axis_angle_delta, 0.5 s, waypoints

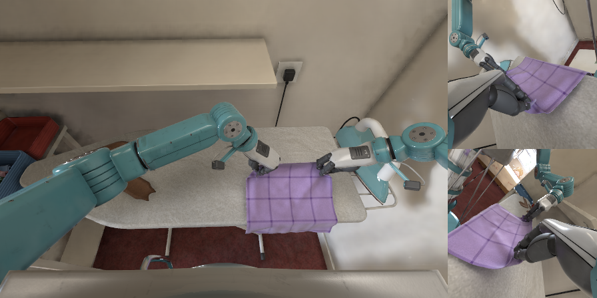R 392 -293 964, 17 20 -97, 5 98 21, 0, tips 15 41 125, 22 49 125, 4 48 126. L 395 -106 964, 15 0 -99, 23 97 4, 0, tips 14 -41 124, 22 -48 125, 6 -48 126. Base. Head 0 54. Camera 105 0 1478, 58 0 -81, 0 -100 0

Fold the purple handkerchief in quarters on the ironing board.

right position: 0.3 0.0 0.0; rotation: 0.23 -0.95 -0.20 0.5; thumb: 0.5 3.4 -1.7; index: -0.4 -2.2 -1.2; middle: 0.1 -1.2 -0.7
left position: 0.3 0.0 0.0; rotation: -0.11 -0.99 0.10 0.2; thumb: 0.5 -3.0 -1.5; index: -0.4 2.2 -1.2; middle: 0.0 1.2 -0.7
